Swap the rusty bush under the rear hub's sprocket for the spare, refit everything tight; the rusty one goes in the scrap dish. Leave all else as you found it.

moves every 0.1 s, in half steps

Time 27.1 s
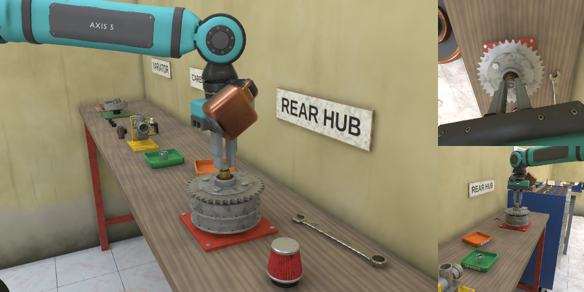C517 R501566423500600500580500560016

R495496501500364500500
R496496502500364500500
R496496501500362500500
R496496500500362500500
R494496499500362500500
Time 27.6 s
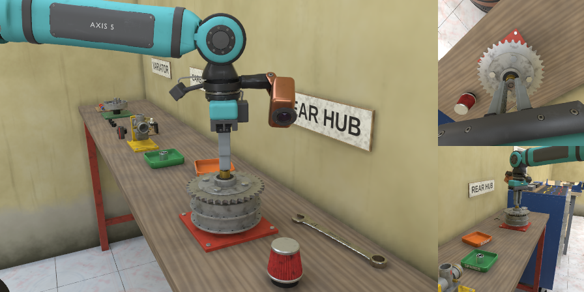C517 R502566424500600500499500600016

R494496500500364500500
R494496499500364500500
R494496499500364500500
R496496499500362500500
R496496498500362500500
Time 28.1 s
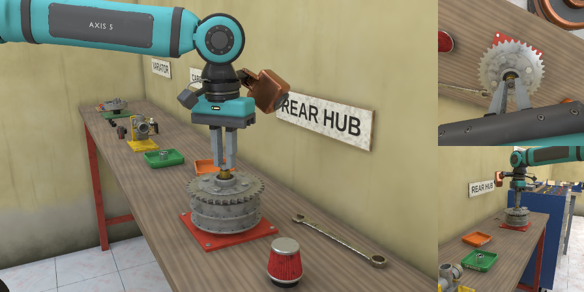C517 R501566424501600500414501551016

R495496499498362501500
R495496498498364501500
R496496498498364500500
R496496498500364500500
R496496499499362502500
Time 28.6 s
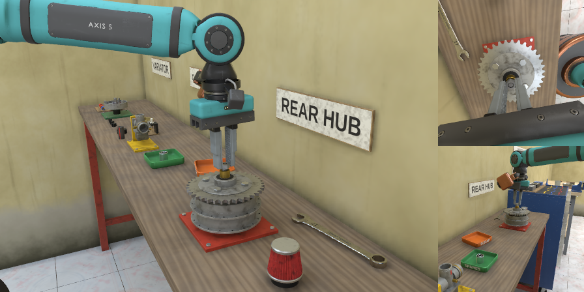C517 R501566424501600501418501443016

R497496498499362502500
R497496497497366500500
R497496500497400500500
R497496499498446501500
hold
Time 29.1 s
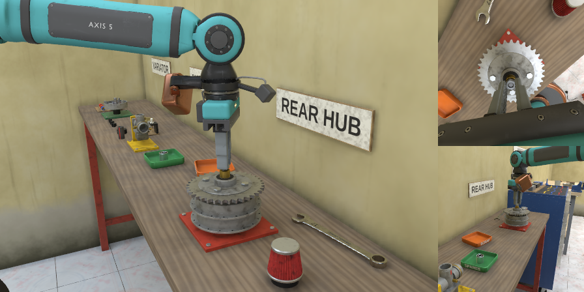C517 R501566424500600500479500402016

R498496498500498500500
hold
hold
R498496498500500500510
R498496498500500500509
R498498500500504500500
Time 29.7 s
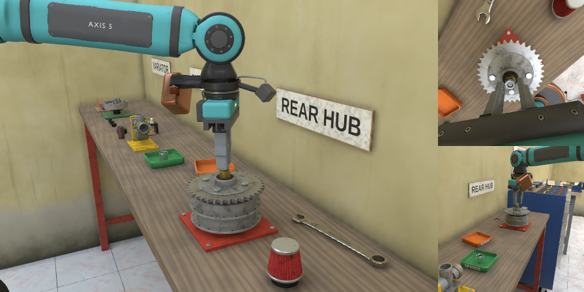C517 R501566423500600500480501402025

R498498500500538500500
R498498502500582500500
R498498500500620500500
R498498501500634500500
R497498499500638500500
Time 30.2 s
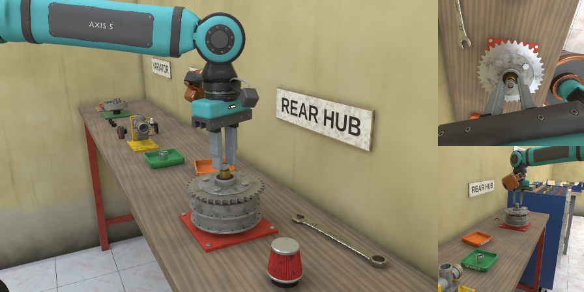C517 R501566423500600500422500437025

R497498500500638500500
R497498501500638500500
R497498501500636500500
R498496502500636498500
R498496500500636498500
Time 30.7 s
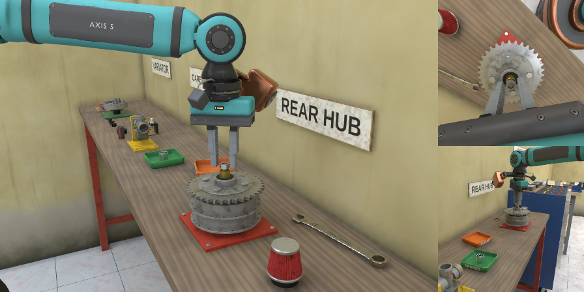C517 R501566423500600500403500526025

R498496501499638498500
R498498501500638500500
R498498501500638500500
R497498500500636500500
R497498501500636500500
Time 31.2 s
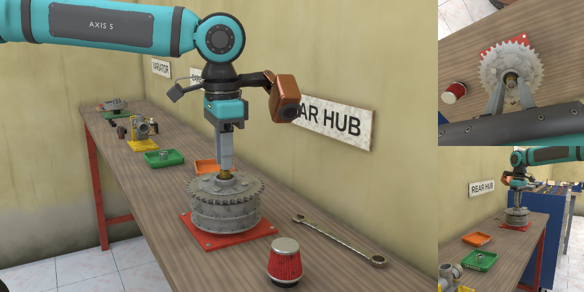C517 R501566423500600500483500599025

R498498501500636500500
R498498500500638500500
R498498500500638500500
R498498501500638500500
R498498501498636501500
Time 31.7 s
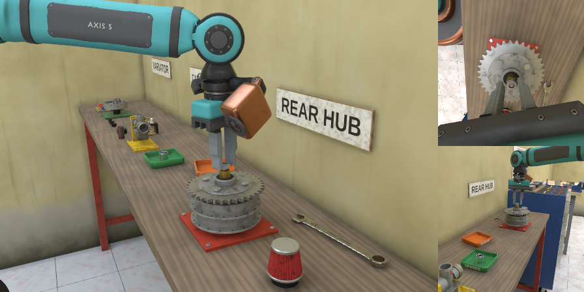C517 R501566424501600501577499564025

R499498501499636501500
R497498501499636502500
R497496501500638500500
R498496500500638500500
R498496500502636500500
